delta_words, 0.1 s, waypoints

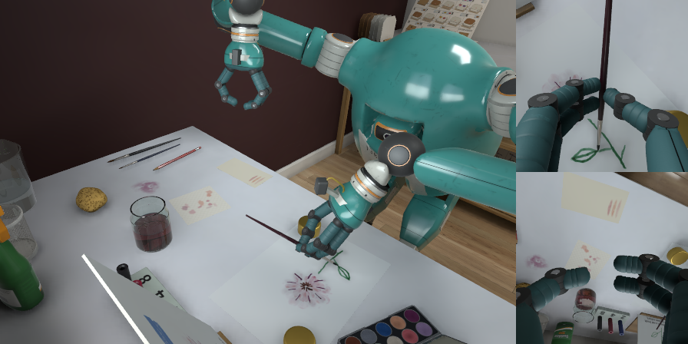R -35 326 784, -6 99 -12, 92 0 -39, 22, tips 0 -20 130, 12 19 130, -12 19 131. L 96 473 486, -59 80 -5, -9 0 100, 2, tips 0 10 145, 12 -9 147, -12 -9 147. Base. Camera 536, 1 54 84, 100 -1 0

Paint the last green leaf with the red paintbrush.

R left 1 ccw 1 tipright 1 open 1t500499501i500501501m500500500 L left 92 up 48 away 18 cw 1 close 2t500486494i500513494m500510495 B500500500
